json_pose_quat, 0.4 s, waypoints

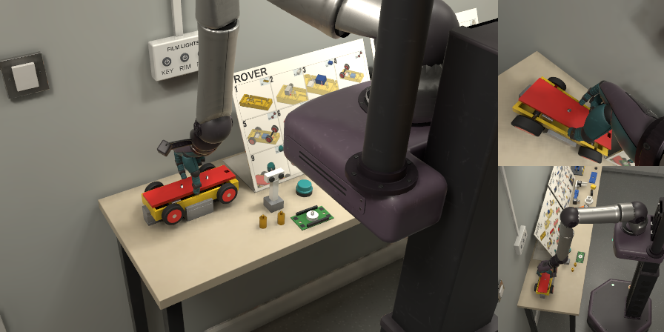R 546 159 73, 0 0 -100, 100 1 0, 37, tips 15 7 124, 15 73 125, 7 45 63, -10 42 56, -22 42 51. Base. Camera -474 589 884, 71 -41 -57, -51 -86 -1
{"arm": {"position": [0.546, 0.159, 0.073], "rotation": [0.003, -0.702, -0.712, 0.001], "gripper": 0.037, "thumb": [0.015, 0.007, 0.124], "index": [0.015, 0.073, 0.125], "middle": [0.007, 0.045, 0.063], "ring": [-0.010, 0.042, 0.056], "little": [-0.022, 0.042, 0.051]}, "base": [0.000, 0.000, 0.000]}

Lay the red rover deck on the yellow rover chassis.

{"arm": {"position": [0.546, 0.159, 0.072], "gripper": 0.038, "thumb": [0.015, 0.005, 0.124], "index": [0.015, 0.075, 0.125], "middle": [0.007, 0.044, 0.063], "ring": [-0.010, 0.042, 0.057], "little": [-0.021, 0.042, 0.051]}}
